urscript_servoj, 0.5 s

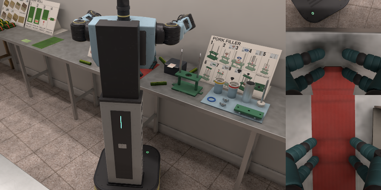R joints 88 25 -119 79 121 -67 -20, 429 -87 804, -37 20 -91, 47 88 0, 54, tips 19 -35 131, 19 35 131, -19 36 131, -19 -35 131. L joints 88 8 -123 115 72 -61 -5, 274 -5 774, 1 -1 -100, 47 88 0, 23, tips 19 19 109, 19 -19 109, -19 -22 111, -19 22 111. Torso joints 687. Base. Camera -1206 -218 1639, 83 8 -55, 10 -100 0
servoj([1.5347, 0.4329, -2.0688, 1.3811, 2.1066, -1.1689, -0.3517]) # right
rq_move(131) # right
set_thumb([0.019, -0.035, 0.131]) # right
set_index([0.019, 0.035, 0.131]) # right
set_middle([-0.019, 0.036, 0.131]) # right
set_ring([-0.019, -0.035, 0.131]) # right
servoj([1.5354, 0.1349, -2.1475, 2.0045, 1.2516, -1.0645, -0.0938]) # left
rq_move(203) # left
set_thumb([0.019, 0.019, 0.109]) # left
set_index([0.019, -0.019, 0.109]) # left
set_middle([-0.019, -0.022, 0.111]) # left
set_ring([-0.019, 0.022, 0.111]) # left
set_torso([0.687])
set_base([0.000, 0.000, 0.0000])

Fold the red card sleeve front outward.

servoj([1.5272, 0.4288, -2.0687, 1.3724, 2.1065, -1.1685, -0.3545]) # right
rq_move(130) # right
set_index([0.019, 0.036, 0.131]) # right
set_middle([-0.019, 0.038, 0.131]) # right
set_ring([-0.019, -0.036, 0.131]) # right
servoj([1.5567, 0.1292, -2.0125, 1.8564, 1.6450, -1.2245, -0.3793]) # left
set_thumb([0.019, 0.020, 0.109]) # left
set_middle([-0.019, -0.011, 0.105]) # left
set_ring([-0.019, 0.010, 0.105]) # left
